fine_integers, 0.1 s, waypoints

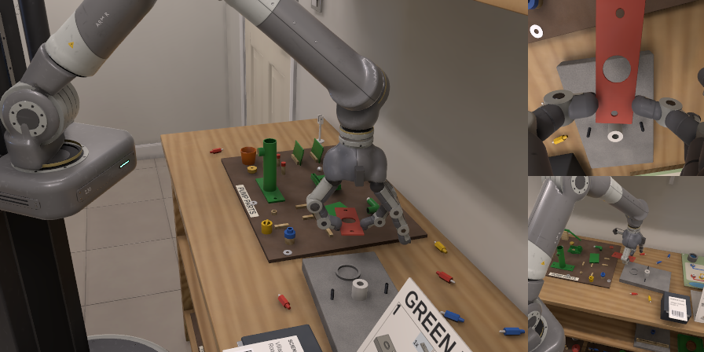R 658 99 108, 2 0 -100, 94 34 2, 33, tips 0 -30 158, 30 95 176, 0 26 160, -30 95 176. Camera 818 -793 675, -31 83 -46, 94 35 0
65816,9894,10808,17930,25571,219,3349,0,-3029,15829,3034,9521,17558,0,2650,16029,-3034,9493,17644

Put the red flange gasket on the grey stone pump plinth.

66097,7700,10469,20112,23834,490,1983,0,-2468,15606,3034,9527,17552,0,1928,15752,-3034,9481,17653
